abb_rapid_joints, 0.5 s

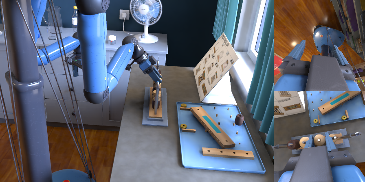R joints -28 -4 121 -37 -98 56, 465 -165 167, 49 -42 -77, -65 -76 1, 40. L joints 6 -29 132 0 -103 0, 256 232 65, 0 0 -100, 10 -100 0, 94. Torso joints 744. Base. Camera -475 -1189 832, 55 69 -47, 80 -60 4
T_ROB_R: MoveAbsJ [-27.6,-3.6,121.2,-37.2,-98.4,55.9], vmax, fine, tool0;
T_ROB_R: g_MoveTo 39.8;
T_ROB_L: MoveAbsJ [5.9,-28.6,131.8,0.3,-103.1,-0.1], vmax, fine, tool0;
T_ROB_L: g_MoveTo 94.0;
Set_torso [743.5];
Set_base [0.0,0.0,0.0];

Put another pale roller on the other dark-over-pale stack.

T_ROB_R: MoveAbsJ [-27.6,-3.5,121.1,-37.2,-98.2,55.9], vmax, fine, tool0;
T_ROB_R: g_MoveTo 39.9;
Set_base [0.1,0.1,0.0];
